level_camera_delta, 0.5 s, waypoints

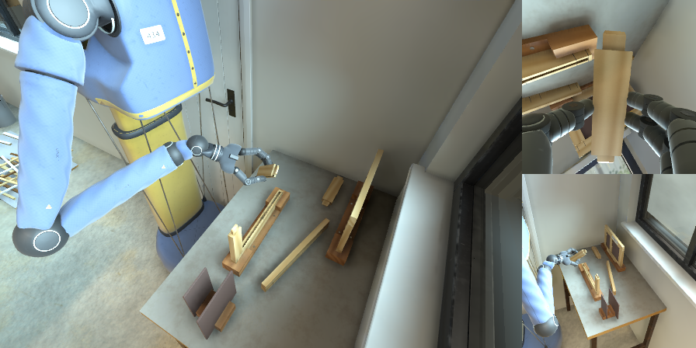R 22 747 735, 89 45 0, 28 -55 79, 39, tips 0 -31 176, 15 31 178, -15 31 178. Base. Camera 929, 1 72 69, 100 -2 0

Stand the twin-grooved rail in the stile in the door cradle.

R490480461587553472485t500521493i500483495m500482495 B500500500
